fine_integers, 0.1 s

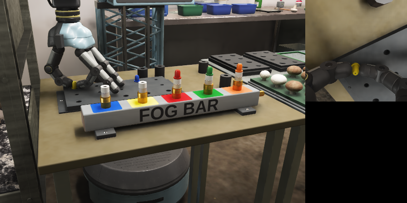R 604 -300 21, 1 0 -100, 45 90 0, 10, tips 0 -19 158, 30 122 160, 0 14 160, -30 124 157. Camera 1384 -299 293, -89 25 -39, 27 96 0
60421,-29971,2087,7161,30498,34,991,0,-1880,15819,3034,12160,15981,0,1441,15989,-3034,12434,15733

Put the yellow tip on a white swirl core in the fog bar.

60429,-29979,2520,7162,30500,33,0,0,-1652,15610,3034,11500,16540,0,1069,15724,-3034,11783,16279
